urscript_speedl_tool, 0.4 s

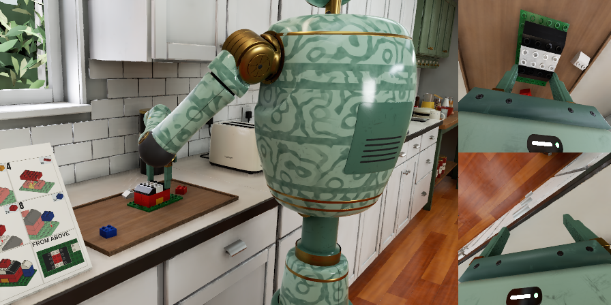R 366 389 1617, 0 100 0, -86 0 -50, 110. L -214 394 1265, 0 100 0, -84 0 55, 62. Base. Camera 1374, 1 22 98, 100 -4 0

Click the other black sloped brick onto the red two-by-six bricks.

speedl(in_tool([0.000, 0.000, 0.000, 0.00, 0.00, 0.00]), a=5) # right
rq_move(0) # right
speedl(in_tool([0.000, 0.001, 0.003, -0.01, 0.00, 0.00]), a=5) # left
rq_move(80) # left
set_base([0.000, 0.000, 0.000])
